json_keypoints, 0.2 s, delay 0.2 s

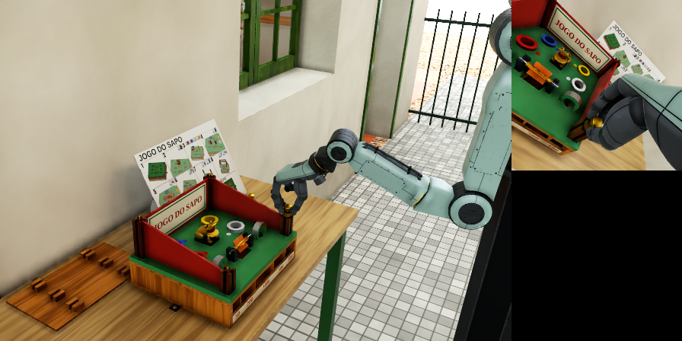R 467 -282 178, -2 -11 -99, 69 -72 7, 13, tips 19 39 148, 31 71 149, 8 72 150, -14 51 67. Base. Camera 917 861 857, -27 -87 -42, -96 28 4
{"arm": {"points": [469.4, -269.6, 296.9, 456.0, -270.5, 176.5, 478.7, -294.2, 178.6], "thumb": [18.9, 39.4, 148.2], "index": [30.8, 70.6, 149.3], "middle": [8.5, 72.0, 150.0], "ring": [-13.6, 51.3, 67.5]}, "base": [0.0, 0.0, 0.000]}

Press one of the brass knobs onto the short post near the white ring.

{"arm": {"points": [469.1, -270.3, 288.5, 459.9, -275.8, 168.6, 473.8, -290.2, 169.9], "thumb": [21.7, 65.4, 138.2], "index": [28.7, 58.5, 145.3], "middle": [7.4, 56.9, 142.0], "ring": [-13.6, 51.3, 67.4]}, "base": [0.2, 0.0, 0.000]}
